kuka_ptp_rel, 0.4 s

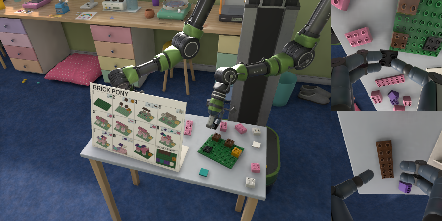R joints 44 24 62 -32 -110 -55, 388 -597 47, 1 0 -100, 99 12 0, 43, tips 0 -30 129, 12 29 131, -12 30 131. L joints -55 11 81 -27 -62 -135, 411 -171 58, 0 0 -100, 96 -28 0, 15, tips 0 16 129, 12 -16 131, -12 -16 131. Torso joints 643. Base. Camera 1244 -96 848, -72 -26 -65, -30 95 -5

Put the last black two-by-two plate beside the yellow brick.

R: PTP_REL {A1 0.03, A2 -0.02, A3 0.05, A4 0.00, A5 0.00, A6 -0.03}
L: PTP_REL {A1 9.72, A2 4.37, A3 -7.44, A4 6.07, A5 7.31, A6 -10.59}
L: GRIP(0.0)
